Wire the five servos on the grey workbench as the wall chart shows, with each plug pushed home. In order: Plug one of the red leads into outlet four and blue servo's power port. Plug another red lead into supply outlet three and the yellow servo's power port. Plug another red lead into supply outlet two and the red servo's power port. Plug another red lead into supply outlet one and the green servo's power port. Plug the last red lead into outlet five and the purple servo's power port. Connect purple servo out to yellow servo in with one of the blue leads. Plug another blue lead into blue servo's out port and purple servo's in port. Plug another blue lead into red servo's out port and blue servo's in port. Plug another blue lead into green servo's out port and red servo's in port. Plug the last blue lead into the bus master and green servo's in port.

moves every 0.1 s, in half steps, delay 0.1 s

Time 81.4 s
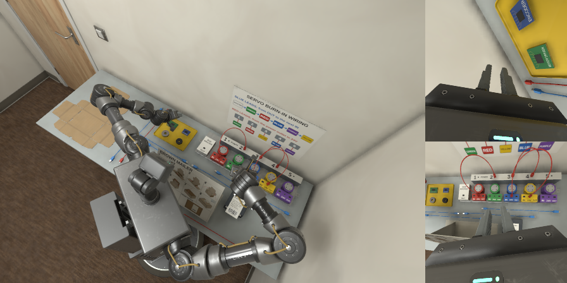C561 R556757356517582555596500471021e577695267 L461820475547566558414550511021e369740439

L375544563555540551500e455506457
L394560558547534546500e496506494
L418574552537526538500e543504538
L451568539524516526500e568506563
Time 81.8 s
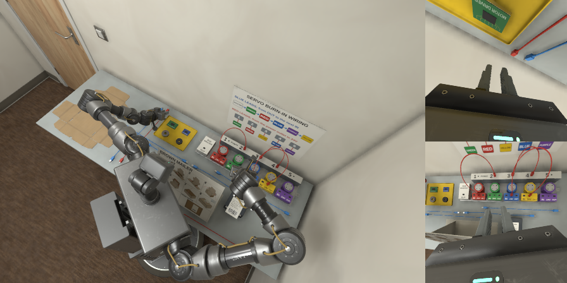C561 R555757355516582555596500472021e577695267 L439829486542560568411512544021e366741437

L478554524514510514500e571510560
L496532509506504507500e549508538
hold
L501502498
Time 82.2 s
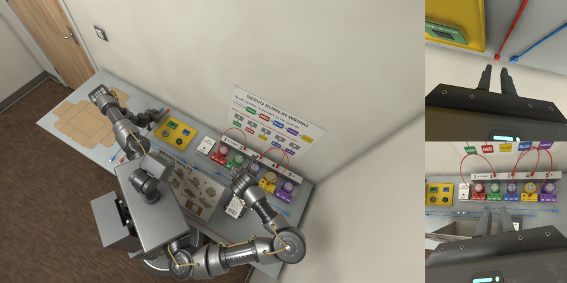C561 R556757356516582555596500472021e577695267 L434839491541558571414500550021e376742445

hold
hold
hold
hold
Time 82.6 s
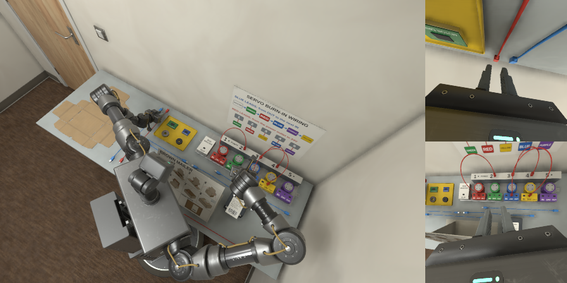C561 R556757356516582555596500472021e577695267 L434838491541558571413500550021e376742445

hold
L504502506
L509508514
L517520533e539508528
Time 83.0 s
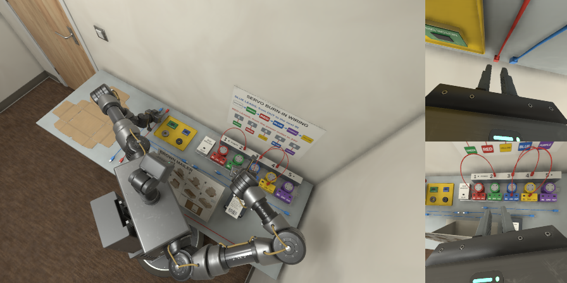C561 R556757356516582555596500472021e577695267 L434839491541558571413500550021e377743446

L525530546501500498500e555514534
L528536549
L526534542
L515524527500500500500
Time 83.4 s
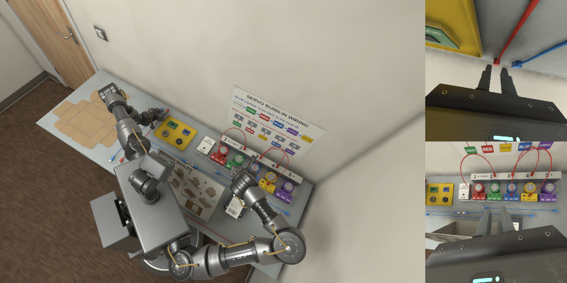C561 R556757356516582555596500472021e577695267 L439845500542557571414500550021e388746452

L508514514
L503506503
hold
L500500500
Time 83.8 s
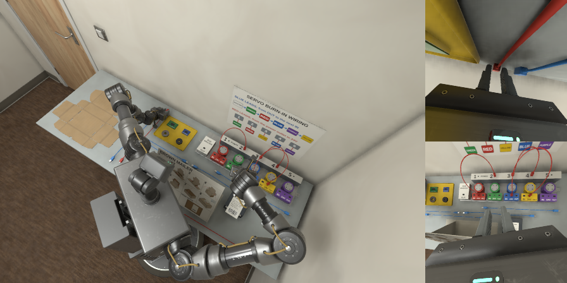C561 R556757356516582555596500472021e577695267 L440847502542557571414500550021e391748453

hold
hold
R501500498500500500513 L500500500500500500479
hold
hold
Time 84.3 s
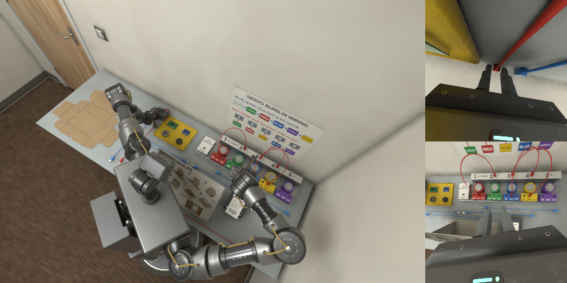C561 R556757356516582555596500472031e577695267 L440847502542557571414500550014e391748453

hold
L501496498
L503486497
L509468493500504500500
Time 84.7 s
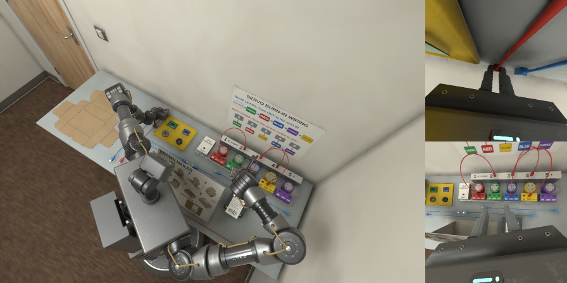C561 R556757356516582555596500472034e577695267 L441847502541557571414500550014e390747453

Re500500500 L527438480497508501500e448462473
L550410466497514503500e437446465
L575396452496520505500e441446464
L593396442496526505500
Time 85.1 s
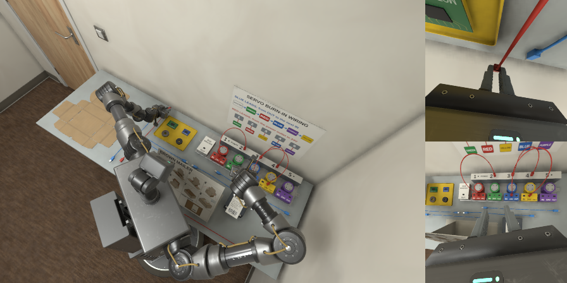C561 R556757356516582555596500472034e577695267 L449832497546559566418500557014e379739447

L605408434495530507500
L611418429495532507500
L614424426493532506500
L615424425494532504500
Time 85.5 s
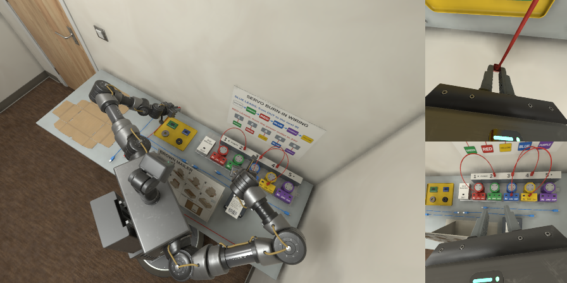C561 R556757356516582555596500472034e577695267 L470816484555563554431498572014e377736446

L615422425496532505500
L615424425497534503500
R500500500 L615424425497534503500
L613426426497532503500
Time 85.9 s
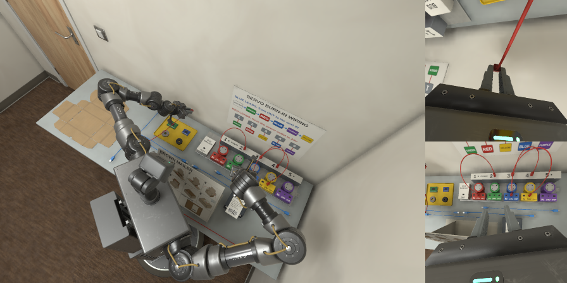C561 R556757355516582555596500472034e577695267 L492801469564565540448499586014e386738451

L612424428497532501500
L613424426497532501500
L613422424498532499500
L613422426498532499500
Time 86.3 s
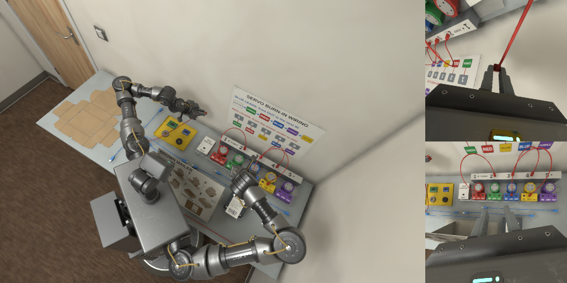C561 R556757356517582555596500472034e577695267 L514786455571566524468500595014e406741460

L613424426499532497500e622482522
L613422424499532497500
L613422424501532496500
R500498500 L611422425500532496500
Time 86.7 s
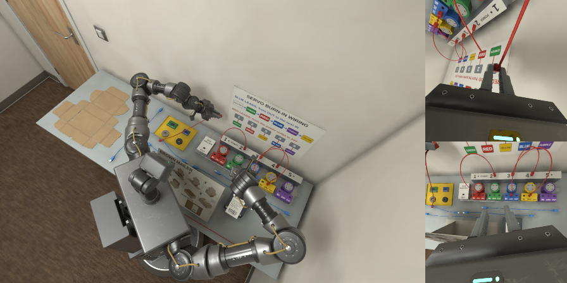C561 R556757356516582555596500472034e577695267 L535772441575565508488501599014e430737463

R500496500 L611420423500532494500
L611420423500532494500
L609420424501532492500
L606422425499532491500e601464473
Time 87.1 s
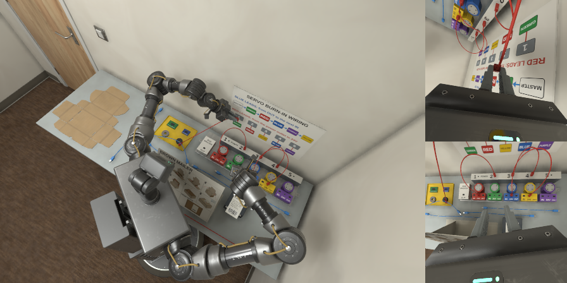C561 R556757356516582555596500472034e577695267 L557757427578563492510501600014e452731461

L592426429500528489500
L564432435499524491500
L502448449500518494500
L438464465500512496500
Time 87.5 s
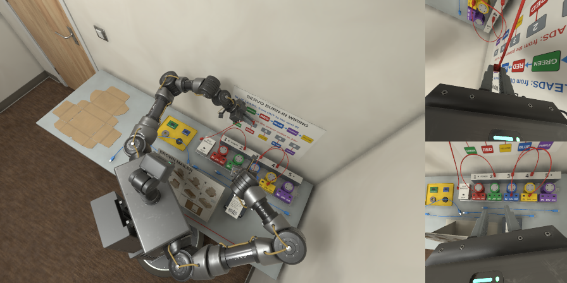C561 R556757356516582555596500472034e577695267 L569744415578559478526500596014e465725457

L388478480
L371484489
L391480492e415478514
L428472493e438470506
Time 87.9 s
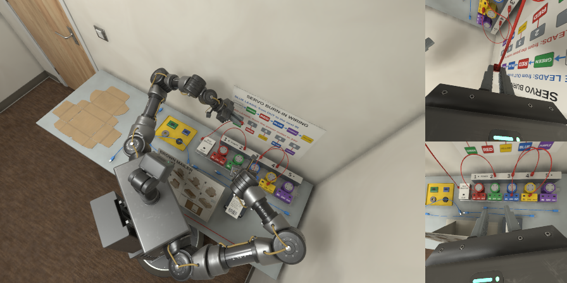C561 R555757356516582555596500472034e577695267 L546739411579557477528500596014e449724461

L466462493
L488454498
L500440500
L499426502
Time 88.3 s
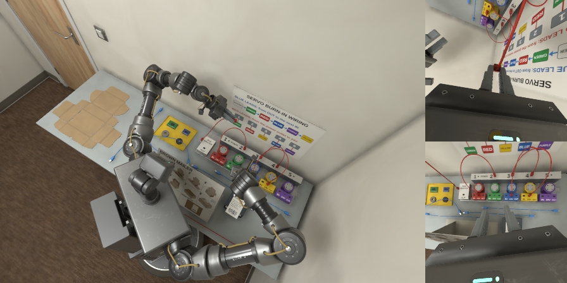C561 R556757356516582555596500472034e577695267 L544731411578558476529500596014e446718460

L500402500e512436479
L498380499e505416472
L501366496e497398463
L499360497e488390453
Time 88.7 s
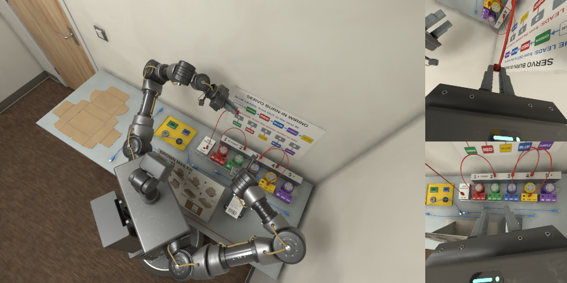C561 R556757356516582555596500472034e577695267 L544710411578558476529501596014e447703455

L501360498e485388445
L498358499e486390437
L500358500e488392427
L501360498e492394415
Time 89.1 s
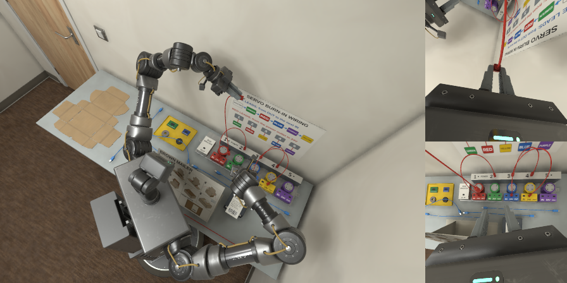C561 R556757356516582555596500472034e577695267 L544683411578558476529501596014e444682443

L505362491e505398403
L514364482e516398386
L526386465e532412384
L539410449
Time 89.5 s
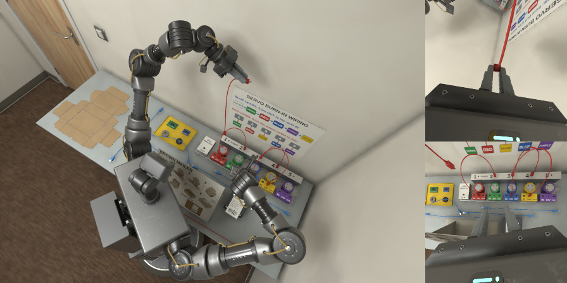C561 R556757356516582555596500472034e577695267 L546658408578558476529501596014e447663423

L551448436
L554478433
L554496433
R499500502 L553500435
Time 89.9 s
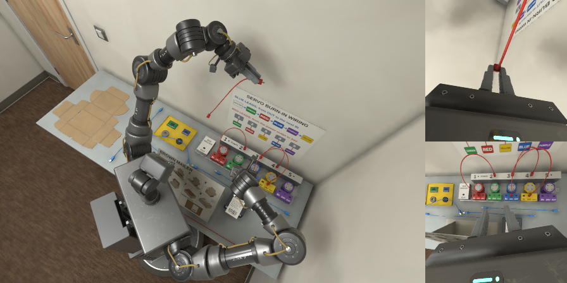C561 R556757355516582555596500472034e577695267 L556651395578558477529500596014e457657409

L552500432
L552500428
L552498426
L554500429
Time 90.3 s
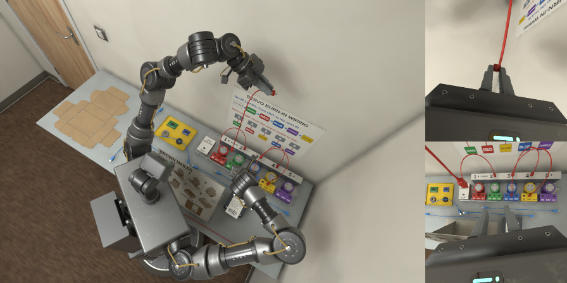C561 R556757356516582555596500472034e577695267 L567651380578558476529500596014e466656399

L552500432
L547500439
L537498450
L524498466
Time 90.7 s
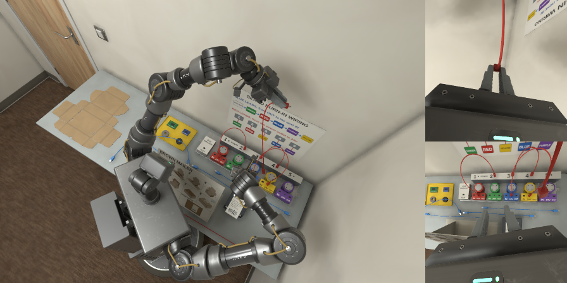C561 R556757356516582555596500472034e577695267 L576651369578558477529500596014e474656387

L510498485
hold
hold
L499500502
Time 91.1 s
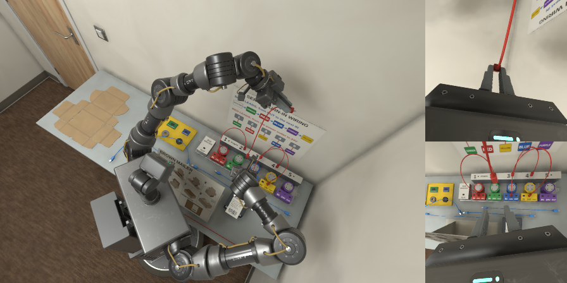C561 R556757356516582555596500472034e577695267 L577651368578557477529500596014e475656385

hold
hold
hold
hold
